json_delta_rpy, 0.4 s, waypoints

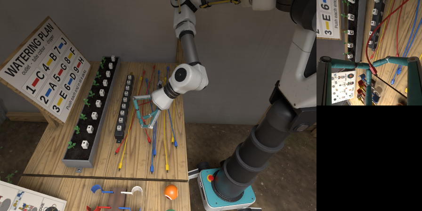R 509 -134 153, 65 2 -76, -68 47 -57, 7, tips 0 -5 166, 13 9 168, -8 4 164. Base. Camera 473 331 786, -8 -65 -76, -99 11 1

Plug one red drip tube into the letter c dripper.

{"arm": {"position": {"x": 87.1, "y": -49.0, "z": 32.1}, "rotation": {"roll": -20.0, "pitch": -14.8, "yaw": 12.3}, "grip": 0.00, "thumb": {"thumb_x": 0.0, "thumb_y": 4.6, "thumb_z": -2.3}, "index": {"index_x": -7.4, "index_y": -6.1, "index_z": -4.3}, "middle": {"middle_x": 3.5, "middle_y": -1.0, "middle_z": -1.1}}}
